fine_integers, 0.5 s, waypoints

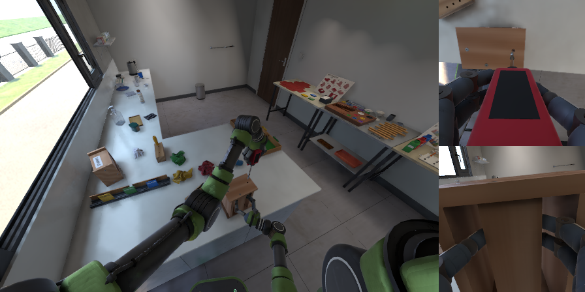R 512 -182 1003, 95 33 0, 33 -95 0, 53, tips 0 -34 144, 12 36 146, -12 37 146. L 585 -230 1273, -1 2 -100, 27 -96 -2, 35, tips 0 27 144, 12 -26 146, -12 -24 146. Base. Head -6 43. Camera 116 -11 1826, 72 -7 -69, -10 -99 0
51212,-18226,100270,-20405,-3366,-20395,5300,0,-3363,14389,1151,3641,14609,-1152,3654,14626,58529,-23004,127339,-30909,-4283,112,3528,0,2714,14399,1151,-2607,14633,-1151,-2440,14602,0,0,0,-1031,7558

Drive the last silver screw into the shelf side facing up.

51202,-18215,100278,-20396,-3361,-20401,3830,0,293,13065,1151,394,13548,-1151,503,13702,58602,-23265,125002,-30934,-4284,111,2034,0,-880,12699,1152,370,13473,-1152,374,13486,-15,21,5,-1031,7558
